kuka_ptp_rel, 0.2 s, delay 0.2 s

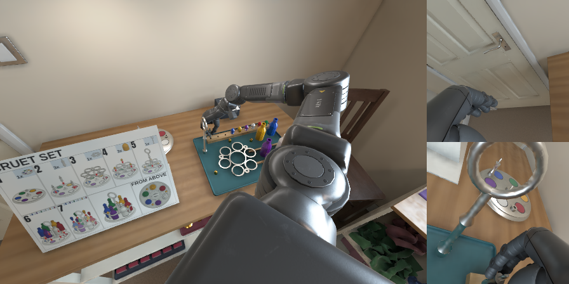R joints 88 90 -111 86 127 -41 -61, 386 -521 65, 0 0 -100, 82 57 0, 3, tips 15 36 124, 24 53 125, 6 57 125, -10 40 60, -21 40 54. L joints 97 29 -46 78 56 -108 33, 566 210 458, 0 0 -100, -100 0 0, 96, tips 15 12 123, 21 -106 124, 4 -106 125, -13 -107 122, -28 -104 102. Torso joints 314. Base. Head -54 46. Camera 51 -67 605, 39 -56 -73, -81 -59 2

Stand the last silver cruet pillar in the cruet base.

R: PTP_REL {A1 1.71, A2 -5.00, A3 -0.73, A4 0.60, A5 -9.14, A6 3.56, A7 16.63}
R: GRIP(0.0)
R: SET_ring({ring_x 0.1, ring_y 0.8, ring_z -0.9})
R: SET_little({little_x -0.4, little_y 0.9, little_z -1.0})
L: PTP_REL {A1 -0.21, A2 0.06, A3 -0.02, A4 0.18, A5 -0.02, A6 0.07, A7 0.09}
SET_torso({t1 1.3})
